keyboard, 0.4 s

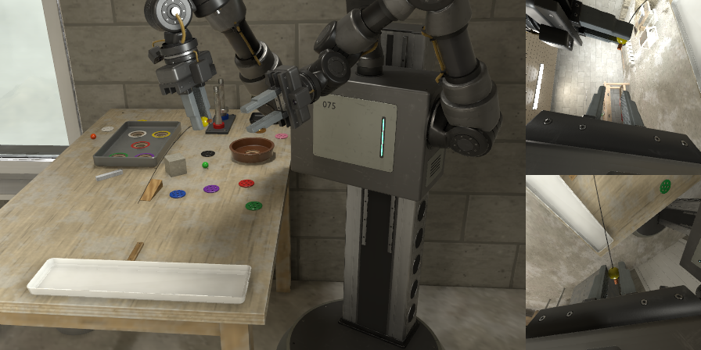R -129 365 1027, 21 98 -4, 52 -8 85, 19. L -33 349 990, -73 19 -66, 24 97 2, 29. Base. Camera 703, -1 43 90, 100 3 0

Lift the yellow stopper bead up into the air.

R> x19 L> a42 f9 w9 k1 e1
